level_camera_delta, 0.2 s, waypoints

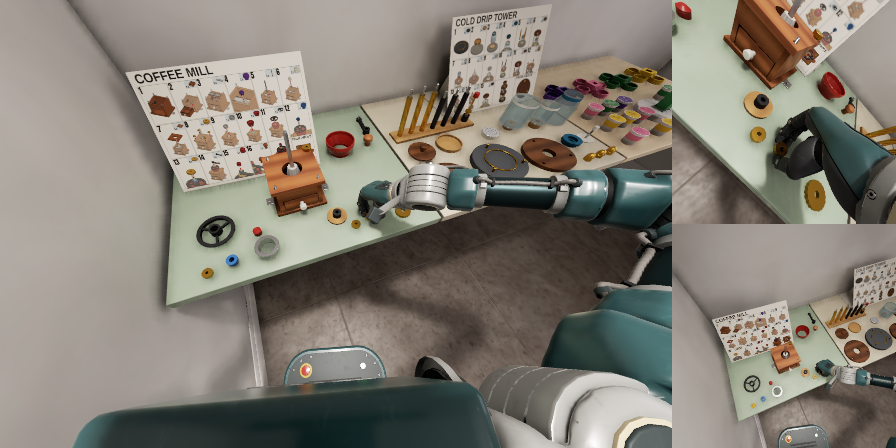R 91 499 349, 0 100 -1, -56 0 83, 16, tips 15 31 124, 24 61 125, 6 62 125, -10 40 60, -21 40 54. Base. Camera 514, 0 84 54, 100 0 0

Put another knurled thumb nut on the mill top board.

R499493500500500500485t502516495i498490497m500492496r500500499l500500499 B500500500
